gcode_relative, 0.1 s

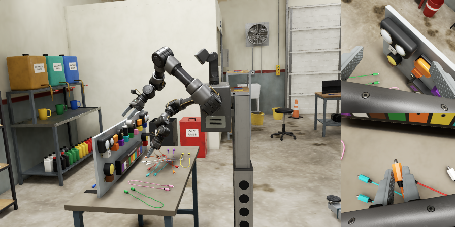R 540 -126 915, 55 20 -81, 33 -94 -1, 15. L 587 163 1265, 63 43 -65, 56 -83 0, 110. Base. Camera 23 1906 1584, 16 -97 -17, -99 -15 -5

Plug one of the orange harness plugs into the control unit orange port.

T1 G91 G1 X16.6 Y-3.9 Z-4.8 A0.0 B0.0 C-5.5 S7.5
